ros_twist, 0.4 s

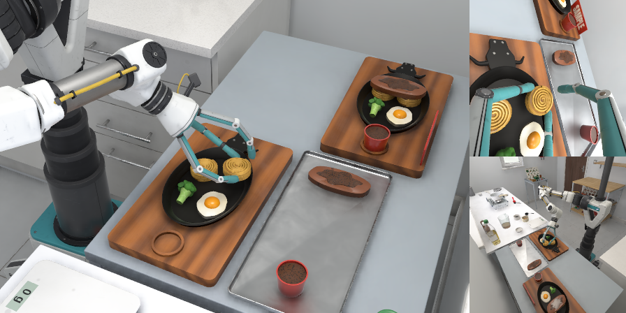R 537 -138 932, 69 22 -69, 59 -72 36, 54, tips 0 -36 200, 24 14 198, -31 19 200. Base. Camera 857 -993 1763, -27 69 -67, 93 36 0

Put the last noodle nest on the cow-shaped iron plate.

twist: {linear: {x: -0.013, y: 0.001, z: -0.010}, angular: {x: 0.00, y: 0.00, z: 0.00}}
gripper: {position: 0.039}
thumb: {thumb_x: 0.000, thumb_y: 0.000, thumb_z: 0.000}
index: {index_x: 0.000, index_y: 0.000, index_z: 0.000}
middle: {middle_x: 0.000, middle_y: 0.000, middle_z: 0.000}
cmd_vel: {linear: {x: 0.000, y: 0.000}, angular: {z: 0.000}}
